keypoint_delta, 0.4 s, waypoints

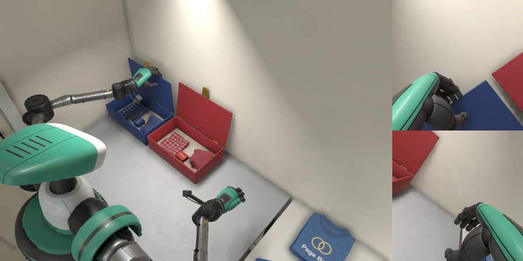R 115 1034 600, 23 94 25, 65 -34 69, 51, tips 15 14 125, 21 79 126, 4 79 125, -12 79 121, -28 81 110. L -201 917 1214, 51 66 56, -45 75 -48, 29, tips 15 -25 124, 21 -69 125, 4 -69 125, -12 -70 122, -27 -72 109. Base. Camera 1205, -1 73 69, 100 1 0

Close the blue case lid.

R501500502502499501496503495t500500499i500500500r500500500l500500500 L494499494497502497495510495t500501500i500502500m500501499r500500500l500500500 B500500500
